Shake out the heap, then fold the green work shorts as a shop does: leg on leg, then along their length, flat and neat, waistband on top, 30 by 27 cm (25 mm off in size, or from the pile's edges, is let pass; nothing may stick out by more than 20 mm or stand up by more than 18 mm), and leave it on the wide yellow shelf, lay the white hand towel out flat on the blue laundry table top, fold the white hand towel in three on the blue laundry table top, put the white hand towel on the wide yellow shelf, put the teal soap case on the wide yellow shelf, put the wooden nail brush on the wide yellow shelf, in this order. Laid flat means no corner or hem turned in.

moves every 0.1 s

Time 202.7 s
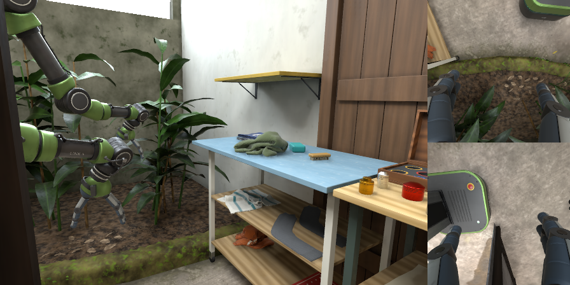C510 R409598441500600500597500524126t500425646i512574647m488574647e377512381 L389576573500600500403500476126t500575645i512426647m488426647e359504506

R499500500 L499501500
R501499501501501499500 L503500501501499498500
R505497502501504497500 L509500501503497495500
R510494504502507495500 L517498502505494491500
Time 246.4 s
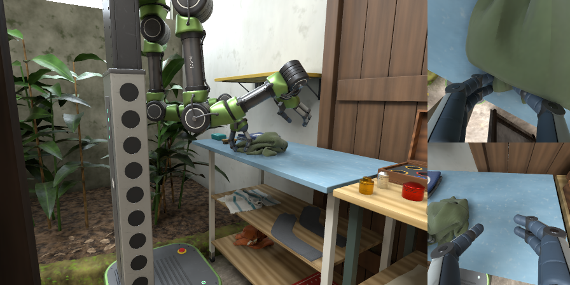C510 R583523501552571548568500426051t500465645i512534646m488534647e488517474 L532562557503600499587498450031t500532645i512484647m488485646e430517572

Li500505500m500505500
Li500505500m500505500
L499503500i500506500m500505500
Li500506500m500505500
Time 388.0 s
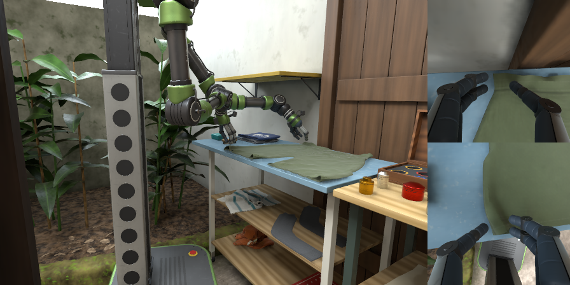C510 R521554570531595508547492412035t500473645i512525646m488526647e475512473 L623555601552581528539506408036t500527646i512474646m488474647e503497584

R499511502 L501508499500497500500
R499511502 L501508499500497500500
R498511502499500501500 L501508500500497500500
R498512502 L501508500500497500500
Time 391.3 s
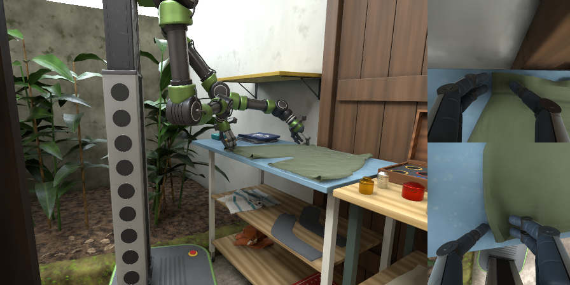C510 R521562572529595507548492412035t500474645i512525646m488526646e476512474 L625562601550581532546508411036t500527646i512474646m488474646e507494584

Rm500501501 L500502500
hold
hold
Rt500503500i500496500m500496500 Lt500496500i500504500m500503500
Rt500504500i500495500m500495500 Lt500495500m500504500
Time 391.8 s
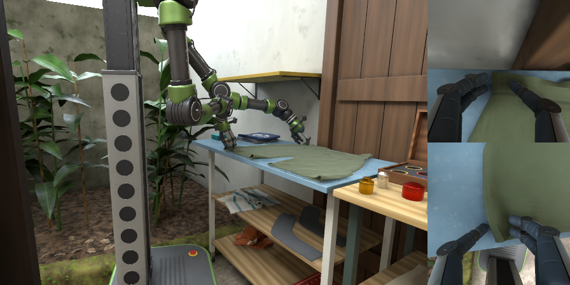C510 R521562572529595507548492412035t500474645i512525646m488525647e476512474 L626562601549581533546508411035t500527645i512474646m488474646e508494584

Rt500505500m500495500 Lt500495500i500504500
Rt500505500i500495500m500495500 Lt500495500i500504500m500504500
Rt500505500i500495500m500495500 Lt500495500i500504500m500504500
Rt500505500m500495500 Lt500495500i500504500
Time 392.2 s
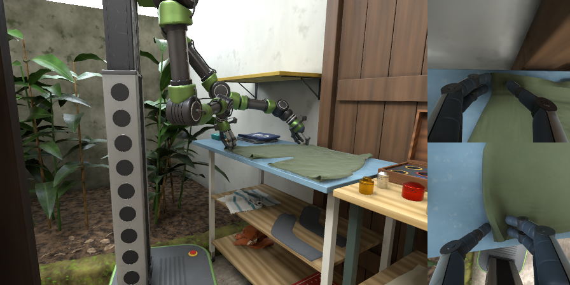C510 R521562572530595507548492412024t500479645i512519646m488521647e476512474 L626562601549581533546508411026t500521646i512479646m488475646e508494584

Rt500505500i500495500m500495500 Lt500495500i500504500m500499500
Rt500505500i500495500m500495500 Lt500495500i500504500
Rt500505500i500495500m500495500 Lt500495500i500504500
Rt500505500i500495500m500499500 Lt500494500i500504501
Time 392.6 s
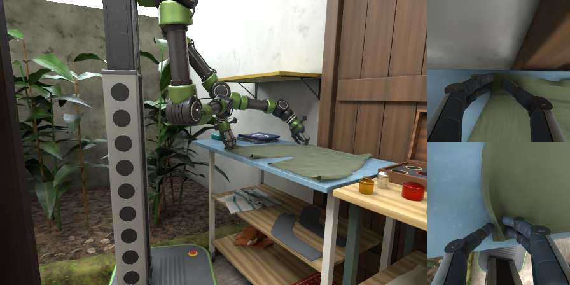C510 R521562572530595507548491412014t500485645i512514647m488518647e476512474 L626562601549581533546508411019t500516646i512484646m488474646e508494584

R499502500t500505500i500495500m500501500 Lt500494500i500504501m500499501
Rt500505500i500495500 Lt500494500i500505500
Rt500505500i500495500 Lt500494500i500506500
Rt500505500i500495500 Lt500494499i500506499
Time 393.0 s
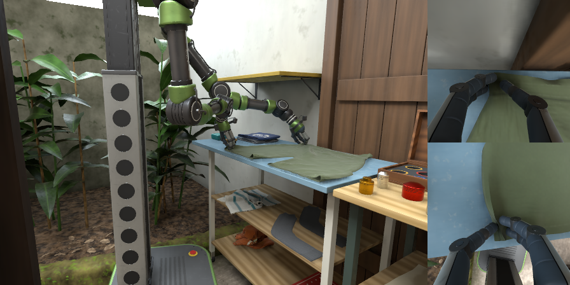C510 R521563572530595507548491412007t500490646i512509647m488519646e476512474 L626562601549581533546508411011t500510646i512489647m488474646e508494584

Rt500505500i500495500 Lt500493499i500506499
Rt500506500i500494500 Lt500493499i500506499
Rt500506499i500494499m500501500 Li500505500
Rt500506497i500494497m500497499 Li500504500
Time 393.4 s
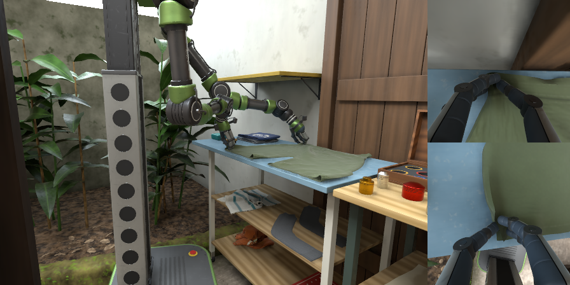C510 R521562572530595507548492412003t500493647i512507648m488520646e476512475 L626562601549581533546508411002t500504646i512494647m488474646e508494584

R500503499t500516491i500486493m500488496 L499503501i500505500
Rt500524486i500479489m500481494 Lt500494497i500505498m500504500
Rt500525484i500477488m500480493 L498502500t500484491i500512494m500511497
Rm500483494 Lt500476485i500518489m500518494
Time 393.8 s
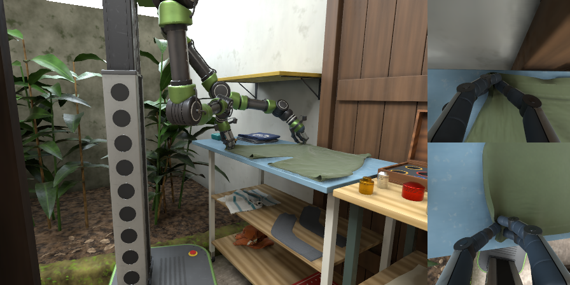C510 R521563572530595507548492412000t500496645i512507648m488513644e476512474 L626562601549580533546508411000t500502645i512496647m488475646e508494584

Lt500476485i500519489m500519494
R499502499 L499502500
Rt500523486 Lt500482488
hold
R500503499
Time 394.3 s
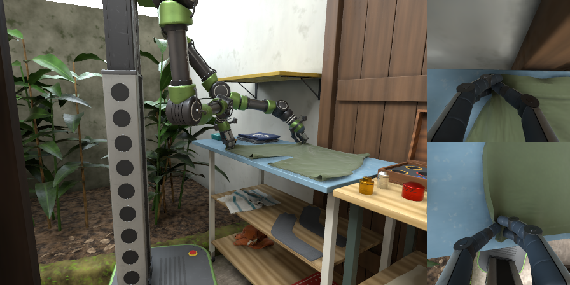C510 R521563572530595507548492412000t500496645i512507647m488512644e476512474 L626563601549581533546508411000t500496642i512497646m488482644e508494584

hold
hold
R499502499 L500502500
hold
hold
R500503499
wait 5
R499502499
hold
hold
R500503499
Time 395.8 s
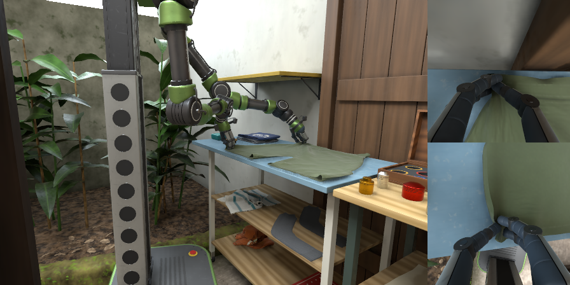C510 R521563572530595507548492412000t500496645i512507647m488512644e476512475 L626563601549581533546508411000t500496642i512497646m488482644e508493584

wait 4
R499499498 L499498499
R500495498 L498494499
R500491498 L498490498
R500488498 L498487498t500484490i500516491m500510497
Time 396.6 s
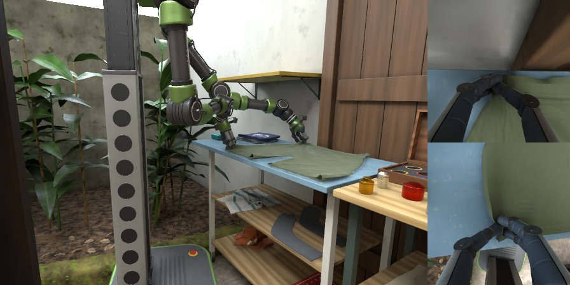C510 R521562572529595507548492412000t500496645i512507647m488512644e476512474 L626562601549581533546508411000t500496642i512497646m488482644e507494584

R499487497 L499487497t500490494i500512494m500505499
R499489497 L499487498t500494497i500508496m500502500
R499492498
Li500509496
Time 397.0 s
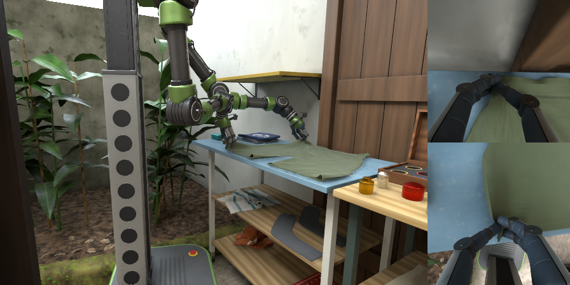C510 R521558571530595507548492412000t500496645i512507647m488512644e476512474 L625557600549581533546508411000t500497643i512496646m488482644e506495583

hold
hold
R500494499501499500500 L499496498
R500488497503499500500 L500493497
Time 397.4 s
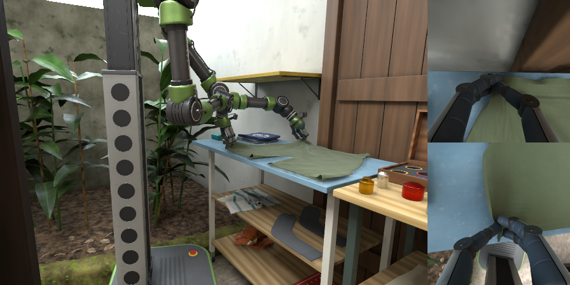C510 R521557571529595507548492413000t500496645i512507647m488512644e476512474 L626557600549581533546508411000t500497643i512496646m488482645e506495583

R502480494504499500500 L500489495
R503475491505498500500 L501487493
R505472488506498499500 L502486492
R506472487506498499500 L502487492
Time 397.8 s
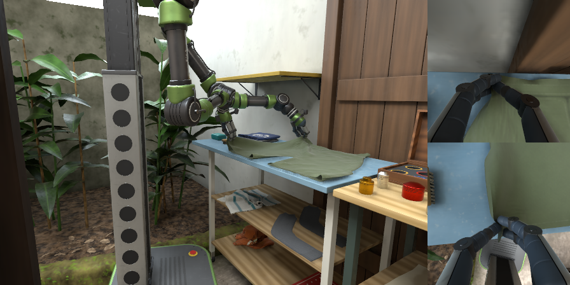C510 R523549569529595513550497413000t500496645i512506647m488512644e475512471 L626553599549581533546508411000t500497643i512496646m488482645e506495582

R507473485505499499500 L503488492
R508474484503499498500 L503489491
R509475483502500497500 L504490491
R509476482502500497500 L504490491
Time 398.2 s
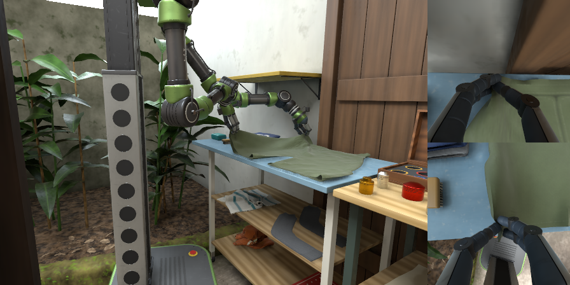C510 R526540563531593518551500414000t500496645i512506647m488512644e473512467 L627550596549581533546508411000t500497643i512496646m488482645e506495581

R509477481502500497500 L505491491
R510478480501500497500 L505492491
R509482482501500498500 L504494492
R507487486 L502495494
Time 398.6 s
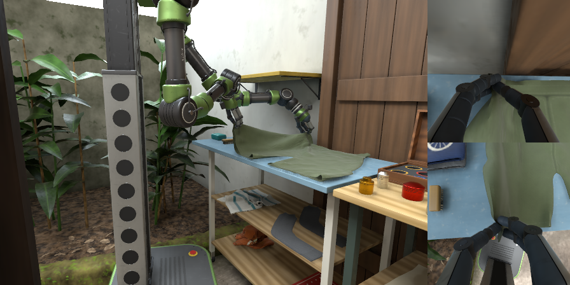C510 R529533558534592520551500414000t500496645i512506647m488512644e472512465 L629547593549581533546508411000t500497643i512496646m488482645e508494580

R504492492500500499500 L500497496
hold
hold
hold
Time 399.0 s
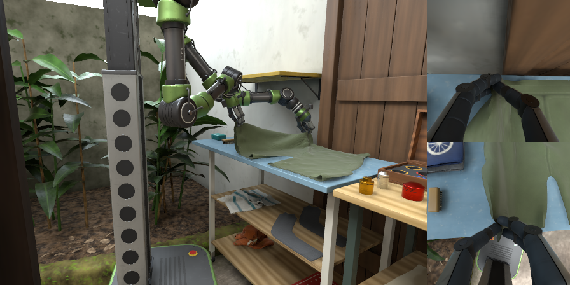C510 R531531555535592520551500414000t500496645i512506647m488512644e472512465 L630547592549581533546508411000t500497643i512496646m488482645e508494580

hold
hold
B502494500
B506484500
B510472500
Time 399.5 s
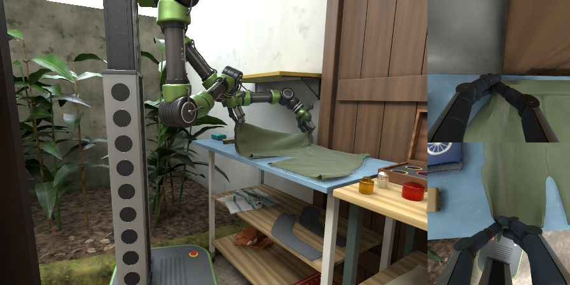C510 R531531554535592520551499414000t500496645i512506647m488512644e473512462 L630547591549581532546508411000t500497643i512496646m488482645e510494577

R501500495501500500500 B514461500
B517452500
L501499497 B520445500
B521441500
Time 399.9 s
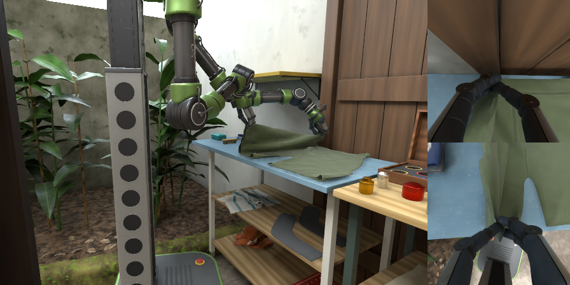C510 R542531534535591520551500414000t500496645i512506647m488512644e483512444 L642547571549581533546508411000t500497643i512496646m488482645e520494559

B522439500
B522439500
B521441500
B520445500
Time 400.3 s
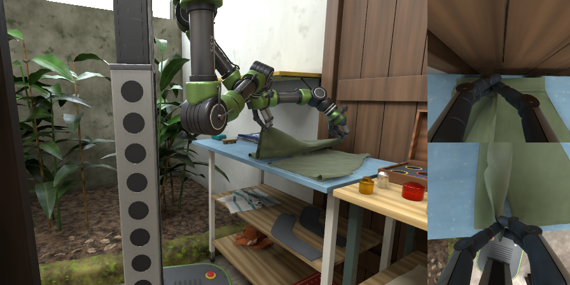C510 R556531510535591521551500414000t500496645i512506647m488512644e497512420 L656547547549581533546508411000t500497643i512496646m488482645e534494535

B518451499
B514460499
B510470500
B507481500
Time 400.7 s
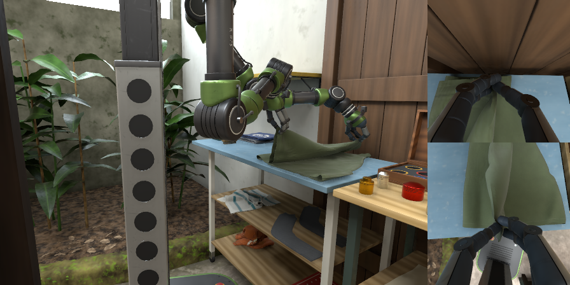C510 R565531494535591521551501414000t500496645i512506647m488512644e506512403 L665547531549581533545509411000t500497643i512496646m488482645e543494519

hold
hold
hold
hold
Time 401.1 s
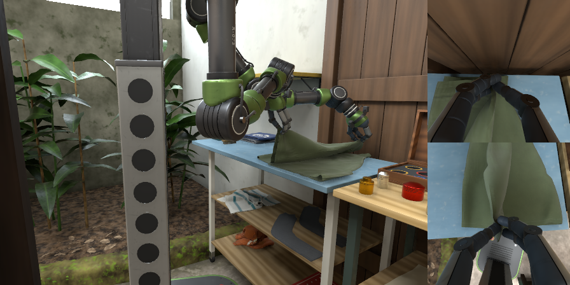C510 R566531492535591520551500414000t500496645i512506647m488512644e507512402 L666547529549581533546508411000t500497643i512496646m488482645e544494517

hold
hold
hold
hold
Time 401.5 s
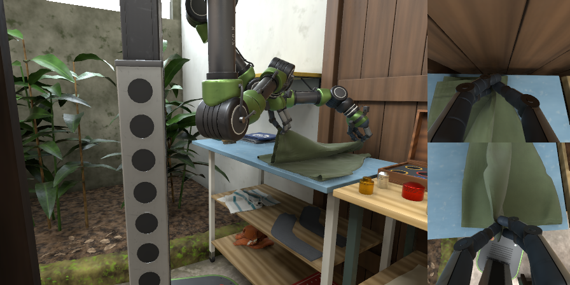C510 R567531492535591520551500414000t500496645i512506647m488512644e507512402 L666547529549581533545508411000t500497643i512496646m488482645e545494517

hold
hold
hold
hold
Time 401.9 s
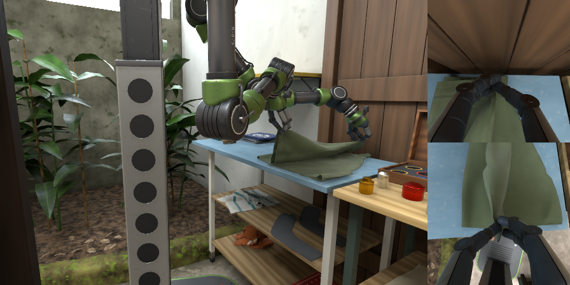C510 R567531492535591520551500414000t500496645i512506647m488512644e507512402 L666547529549581533545508411000t500497643i512496646m488482645e545494517

R502501495
R505503490501500501500 L500499499
R510506482501500502500 L500500499
R514509477501500502500 L501501498
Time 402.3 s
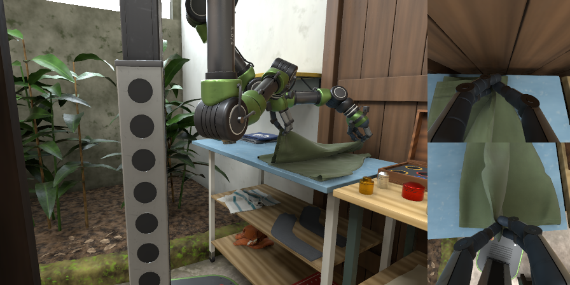C510 R568532489534592521551501414000t500496645i512506647m488512644e506512401 L666547529549581533545508411000t500497643i512496646m488482645e545494517

R515511474501500503500 L501502498
R515512473 L501503498
R515511473501500503500 L501503498
R515512474 L501503498
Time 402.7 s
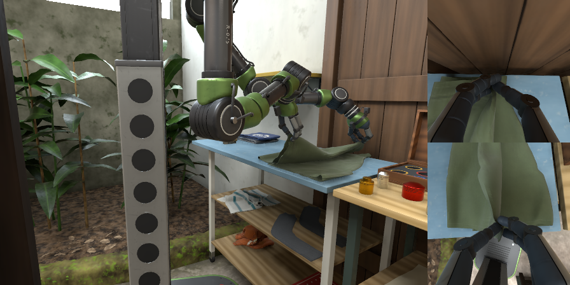C510 R573535481531592522551504414000t500496645i512506647m488512644e504512399 L667548528549581533545508411000t500497643i512496646m488482645e545493517

R516513474501501503500 L501503497
R516514474501501503500 L501503497
R516513474501501503500 L501503497501500501500
R515514475501500503500 L501504497
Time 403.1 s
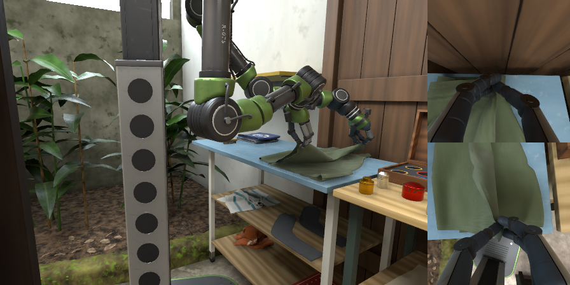C510 R580541471527593524550507414000t500496645i512506647m488512644e502512399 L668550527549581533546508411000t500497643i512496646m488482645e547492516

R515514475501500503500 L501505497501500502500
R515515475501500504500 L501506496502500502500
R514516475502500504500 L502506496503500503500
R514517476502499505500 L502506496503500503500
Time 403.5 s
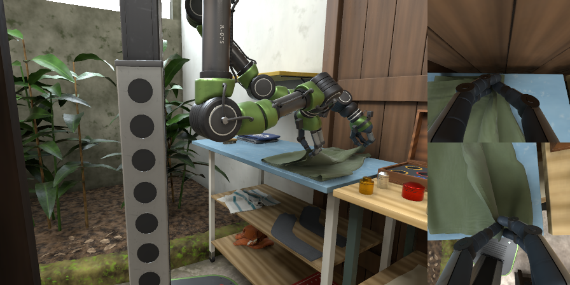C510 R585546462523594526550511414000t500496645i512506648m488512644e503512400 L668552526547581535545512412000t500497643i512496646m488482645e549490516

R514518476502499505500 L502507496503500503500
R514518477502500505500 L502508495503500503500
R514518477502500505500 L503508495503500503500
R513518478501500504500 L502509495503500503500
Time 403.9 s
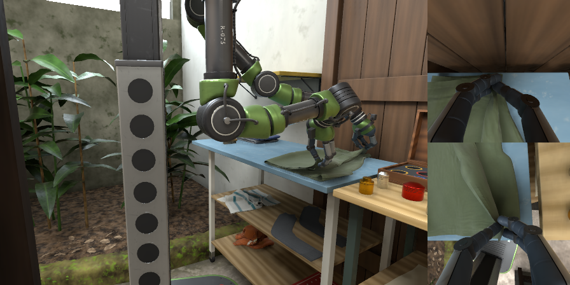C510 R590552455517594528550516415000t500496645i512507648m488512644e506512402 L669555525544582537545516412000t500497643i512496646m488482645e553487515

R511516482501500504500 L502507496503500503500
R508513486501500503500 L501506496
R504507492
R501503496
